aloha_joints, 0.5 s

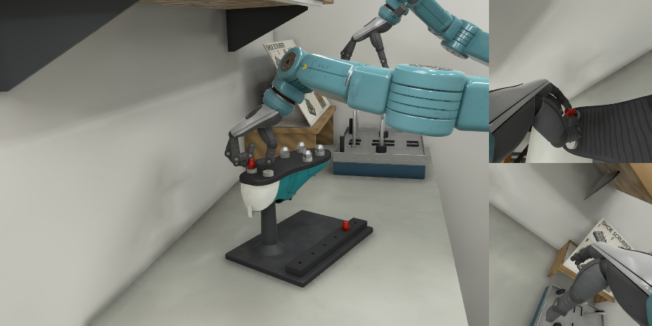R joints 118 42 -72 99 78 -98 55, 532 -196 354, 0 0 -100, 100 0 0, 96, tips 15 -12 123, 21 106 124, 4 106 125. L joints 111 50 -95 88 65 -77 64, 622 339 196, -1 0 -100, -91 -41 1, 6, tips 18 -31 106, 18 -61 107, 6 -43 68. Torso joints 276. Base. Camera 197 1125 470, 47 -84 -28, -88 -48 -5
[1.935, 0.878, -1.662, 1.527, 1.134, -1.352, 1.110, 0.06, 0.018, -0.031, 0.106, 0.018, -0.061, 0.107, 0.006, -0.043, 0.068, 2.058, 0.726, -1.255, 1.732, 1.359, -1.709, 0.956, 1.00, 0.015, -0.012, 0.123, 0.021, 0.106, 0.124, 0.004, 0.106, 0.125, 0.276, 0.000, 0.000, 0.000]

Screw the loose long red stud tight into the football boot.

[1.811, 0.932, -1.489, 1.239, 1.752, -1.111, -0.298, 0.00, 0.018, -0.033, 0.105, 0.019, -0.059, 0.106, 0.007, -0.043, 0.064, 2.056, 0.726, -1.257, 1.732, 1.357, -1.708, 0.956, 1.00, 0.015, -0.012, 0.123, 0.021, 0.106, 0.124, 0.004, 0.106, 0.125, 0.276, 0.000, 0.000, 0.000]
